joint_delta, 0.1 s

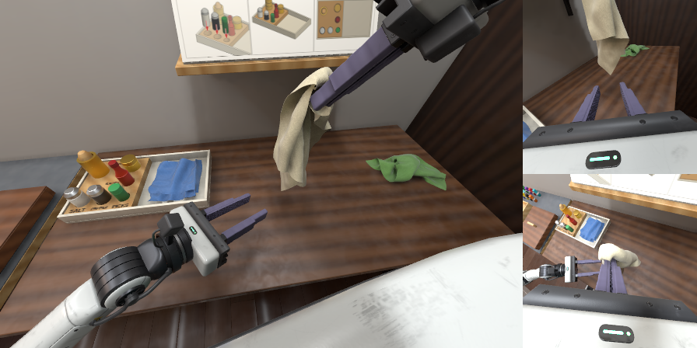R joints 132 73 -88 127 115 -82 55, 382 -207 1155, 44 37 -82, 17 -93 -33, 2. L joints 21 35 -55 130 -144 38 4, 373 -83 917, 38 -86 -33, -92 -40 0, 48. Torso joints 336. Base. Head -19 49. Camera 144 -25 1302, 62 -21 -75, -32 -95 0

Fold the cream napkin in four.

R500500500500500500500498 L475452498485426507526502 B500500500 E501500
